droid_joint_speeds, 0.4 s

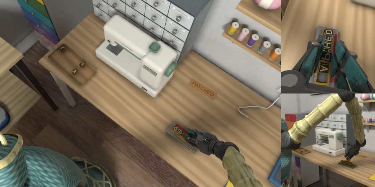R joints 162 47 -25 120 13 -37 56, 547 -440 91, 20 63 -75, 95 -30 0, 23. Torso joints 542. Camera 176 -281 1286, 36 11 -93, 44 -90 6

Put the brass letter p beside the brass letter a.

[0.00, 0.09, -0.10, -0.22, -0.13, -0.34, -0.17, 0.87, -0.002]
